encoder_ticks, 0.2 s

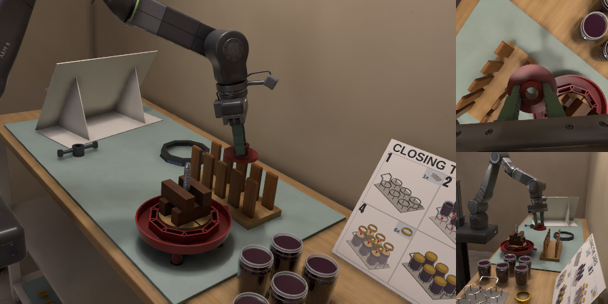R joints 21 40 71 -7 57 30, 600 -299 220, 17 -18 -97, -74 -68 0, 32. Torso joints 520. Base. Camera -44 -929 600, 63 66 -40, 75 -66 10
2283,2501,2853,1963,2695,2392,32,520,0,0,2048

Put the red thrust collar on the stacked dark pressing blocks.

2302,2429,2941,1970,2677,2359,23,521,0,0,2048
